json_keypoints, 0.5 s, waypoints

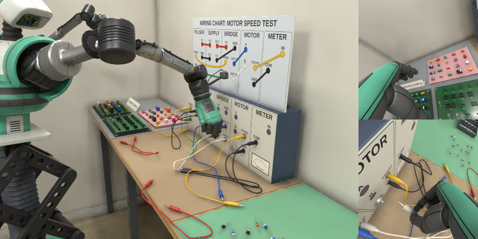R 482 -534 127, 31 24 -92, -33 -88 -34, 0, tips 17 37 124, 16 58 126, 7 45 63, -10 42 56, -22 41 51. L 512 113 353, 0 0 -100, -100 0 0, 96, tips 15 12 123, 21 -106 124, 4 -106 125, -13 -107 122, -28 -104 102. Base. Camera -320 -1164 510, 67 67 -31, 70 -71 -1
{"right": {"points": [444.1, -562.6, 237.4, 485.0, -525.5, 130.4, 478.4, -543.1, 123.7], "thumb": [16.6, 36.9, 124.2], "index": [15.7, 57.8, 125.9], "middle": [6.8, 45.4, 62.6], "ring": [-9.8, 42.4, 56.3], "little": [-21.8, 41.3, 51.0]}, "left": {"points": [511.7, 113.0, 473.2, 454.1, 112.6, 353.0, 570.1, 112.6, 353.3], "thumb": [15.1, 12.0, 123.1], "index": [21.1, -105.7, 124.2], "middle": [4.0, -106.2, 125.3], "ring": [-12.5, -106.9, 121.6], "little": [-28.1, -104.4, 102.2]}, "base": [0.0, 0.0, 0.000]}

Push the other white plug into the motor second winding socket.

{"right": {"points": [450.6, -566.4, 224.1, 493.7, -529.2, 118.0, 486.1, -546.2, 110.8], "thumb": [16.6, 47.9, 121.2], "index": [18.1, 46.1, 121.7], "middle": [6.7, 45.2, 63.4], "ring": [-9.9, 41.8, 56.6], "little": [-21.1, 41.6, 51.7]}, "left": {"points": [511.6, 113.3, 473.2, 453.9, 112.9, 353.0, 569.9, 112.8, 353.3]}}
